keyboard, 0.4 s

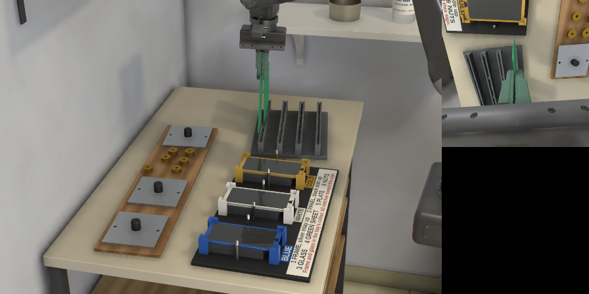R 87 704 1724, -3 100 1, -99 -3 14, 1. Base. Camera 948, -1 47 88, 100 2 0

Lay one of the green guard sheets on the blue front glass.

> a3 f15 s92 i2 e1 j10 x1
